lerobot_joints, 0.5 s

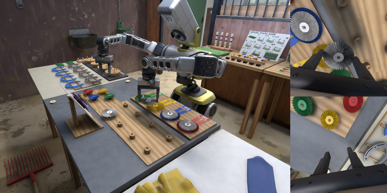R joints 131 72 -123 104 -77 93 -12, 401 -381 120, 0 0 -100, 64 -77 0, 48. L joints 108 25 -101 112 -76 81 -46, 363 50 82, 1 0 -100, 76 -65 0, 83. Torso joints 313. Base. Camera 893 721 537, -54 -71 -45, -80 60 0
{"right_j1.pos": 130.8, "right_j2.pos": 72.1, "right_j3.pos": -123.1, "right_j4.pos": 103.5, "right_j5.pos": -77.1, "right_j6.pos": 93.2, "right_j7.pos": -11.5, "right_grip.pos": 44, "left_j1.pos": 108.2, "left_j2.pos": 25.3, "left_j3.pos": -100.8, "left_j4.pos": 112.5, "left_j5.pos": -76.3, "left_j6.pos": 81.5, "left_j7.pos": -45.8, "left_grip.pos": 75, "t1.pos": 312.5, "forward.pos": 0.0, "left.pos": 0.0, "turn_left.pos": 0.0}

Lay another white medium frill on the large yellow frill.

{"right_j1.pos": 130.8, "right_j2.pos": 72.1, "right_j3.pos": -123.1, "right_j4.pos": 103.6, "right_j5.pos": -77.1, "right_j6.pos": 93.2, "right_j7.pos": -11.5, "right_grip.pos": 44, "left_j1.pos": 108.8, "left_j2.pos": 24.1, "left_j3.pos": -101.4, "left_j4.pos": 123.4, "left_j5.pos": -77.5, "left_j6.pos": 78.1, "left_j7.pos": -34.1, "left_grip.pos": 74, "t1.pos": 312.3, "forward.pos": 0.0, "left.pos": 0.0, "turn_left.pos": 0.0}
